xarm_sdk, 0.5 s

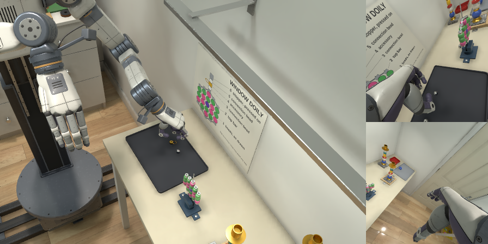R 618 91 494, 0 0 -100, 100 0 0, 96, tips 15 -12 123, 21 106 124, 4 106 125, -13 107 122, -28 104 102. L 478 432 111, 5 2 -100, -62 -78 -4, 16, tips 16 -24 106, 17 -66 107, 6 -43 74, -10 -40 66, -21 -39 59. Camera 1181 33 1095, -57 35 -74, 47 88 6
right.set_servo_cartesian([618.2, 90.9, 494.3, -180.0, -0.1, 90.0])
right.set_gripper_position(850)
right.move_thumb(14.9, -12.0, 123.1)
right.move_index(21.1, 105.6, 124.2)
right.move_middle(3.9, 106.3, 125.3)
right.move_ring(-12.6, 106.7, 121.6)
right.move_little(-28.1, 104.3, 102.2)
left.set_servo_cartesian([478.4, 431.8, 111.4, -177.6, -1.7, -38.4])
left.set_gripper_position(144)
left.move_thumb(16.5, -23.6, 106.1)
left.move_index(17.3, -66.5, 107.3)
left.move_middle(6.1, -43.2, 73.5)
left.move_ring(-10.0, -40.3, 65.6)
left.move_little(-21.4, -39.2, 58.9)

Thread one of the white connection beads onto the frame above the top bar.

right.set_servo_cartesian([618.3, 90.6, 494.2, -180.0, 0.0, 90.0])
left.set_servo_cartesian([379.9, 451.5, 41.8, -180.1, -0.2, -44.2])
left.set_gripper_position(94)
left.move_thumb(16.4, -27.0, 106.0)
left.move_index(17.5, -64.3, 107.5)
left.move_middle(6.3, -44.1, 74.3)
left.move_ring(-10.0, -40.3, 65.4)
left.move_little(-20.6, -38.9, 59.7)
